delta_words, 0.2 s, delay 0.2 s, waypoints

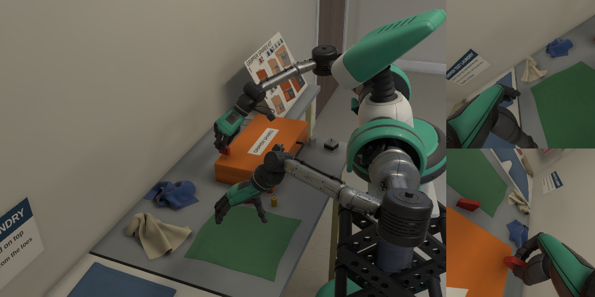R -54 910 1540, -30 92 24, -65 -1 -76, 9, tips 15 33 124, 24 57 126, 6 58 125, -10 42 56, -22 42 51. L -2 856 1070, 0 100 0, 97 0 -23, 96, tips 15 12 123, 21 -106 124, 4 -106 125, -13 -107 122, -28 -104 102. Base. Camera 1838, -3 51 86, 100 6 0

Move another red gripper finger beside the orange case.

R right 6 down 1 near 84 tipnear 1 ccw 2 close 9t502516495i498492497m500493497r500500500l501499501 L right 0 tipaway 0 B500500500
